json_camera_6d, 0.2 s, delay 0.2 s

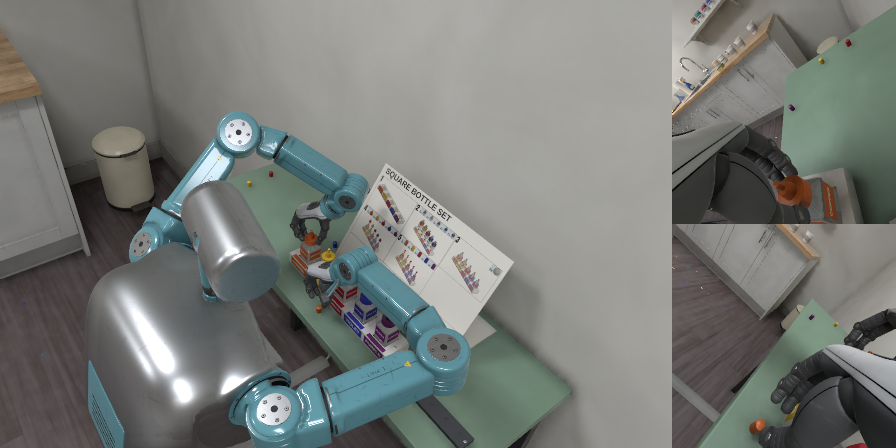R -40 178 1368, -6 75 66, -59 -56 58, 25, tips 15 27 124, 24 67 125, 6 66 125. L -64 34 1450, -6 75 65, 90 32 -29, 28, tips 15 -24 125, 24 -67 126, 7 -67 126. Base. Camera 1092, 6 -75 -66
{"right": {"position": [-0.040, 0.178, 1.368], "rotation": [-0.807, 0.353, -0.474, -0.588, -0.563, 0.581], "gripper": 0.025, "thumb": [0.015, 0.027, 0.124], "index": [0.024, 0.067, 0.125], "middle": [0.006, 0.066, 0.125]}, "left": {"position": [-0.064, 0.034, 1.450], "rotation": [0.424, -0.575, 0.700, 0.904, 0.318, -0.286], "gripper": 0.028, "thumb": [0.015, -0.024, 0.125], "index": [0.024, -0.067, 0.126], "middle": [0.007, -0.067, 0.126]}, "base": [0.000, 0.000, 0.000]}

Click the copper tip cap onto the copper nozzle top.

{"right": {"position": [-0.040, 0.178, 1.368], "rotation": [-0.807, 0.353, -0.474, -0.587, -0.563, 0.582], "gripper": 0.025, "thumb": [0.015, 0.027, 0.125], "index": [0.024, 0.067, 0.125], "middle": [0.006, 0.067, 0.125]}, "left": {"position": [-0.064, 0.034, 1.452], "rotation": [0.817, -0.338, 0.467, 0.573, 0.563, -0.595], "gripper": 0.011, "thumb": [0.018, -0.055, 0.113], "index": [0.022, -0.054, 0.121], "middle": [0.006, -0.054, 0.119]}, "base": [0.000, 0.000, 0.000]}
